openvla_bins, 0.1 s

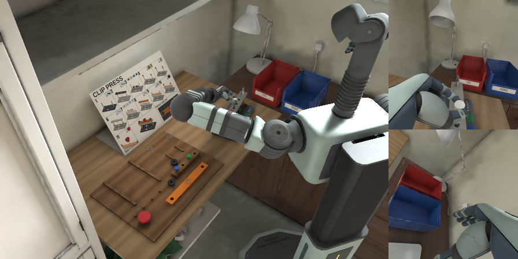R 675 -305 1445, 1 73 69, -30 -65 70, 81, tips 13 -10 103, 18 89 104, 3 90 105, -11 90 102. L 175 -133 1516, 80 44 41, -2 70 -71, 6, tips 13 -26 104, 13 -52 105, 6 -38 52, -8 -36 47. Base. Camera 1091, 0 -73 -69

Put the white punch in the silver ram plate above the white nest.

128 128 128 128 128 128 255 128 128 128 128 128 128 128 128 128 128 128 128 128 129 129 128 128 128 0 128 128 128 128 128 128 128 128 128 128 128 128 128 128 128
